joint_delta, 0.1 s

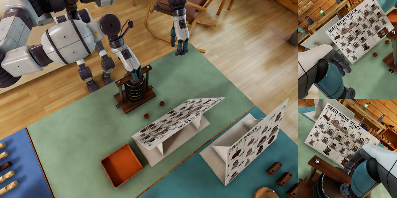R joints 133 26 -82 113 64 -92 80, 698 75 239, 0 -1 -100, 100 9 0, 26, tips 22 34 153, 34 81 155, 9 80 154. L joints 144 81 -94 124 78 -71 39, 652 376 235, 0 0 -100, -100 10 0, 44, tips 21 -25 153, 34 -90 155, 9 -90 154. Torso joints 293. Base. Camera 1147 -133 937, -37 27 -89, 51 86 5

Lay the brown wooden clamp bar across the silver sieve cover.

R500500501500501500500502t500498499i500504500m500503500 L500500500500500500500501t500501500i500500500m500500500 B500500500
